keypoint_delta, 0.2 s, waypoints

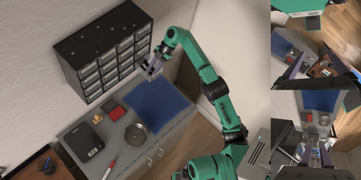R 92 1098 683, -43 83 -36, 67 2 -75, 22. L 208 1019 158, 0 100 0, -6 0 -100, 80. Camera 1551, 1 88 47, 100 -1 0

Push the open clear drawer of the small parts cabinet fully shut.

R502493499496497502495498501 L500500500500500500500500500
